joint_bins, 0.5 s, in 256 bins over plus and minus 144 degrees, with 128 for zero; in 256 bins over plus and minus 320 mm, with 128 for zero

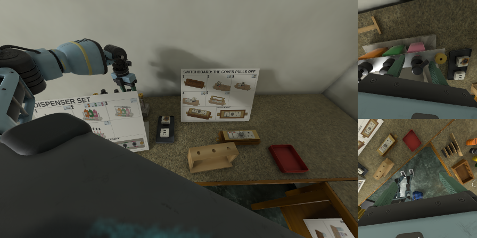R joints -2 139 35 86 135 -97 23, 438 -358 499, 0 0 -100, 0 -100 0, 110. L joints 117 62 -112 73 -82 78 -168, 520 514 154, -1 0 -100, 6 -100 0, 62. Torso joints 470. Base. Head 25 50. Camera 141 33 585, 58 27 -77, 42 -91 0

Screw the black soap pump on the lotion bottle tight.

128 128 128 128 128 128 128 255 130 128 126 128 129 128 166 161 128 128 128 128 128 128
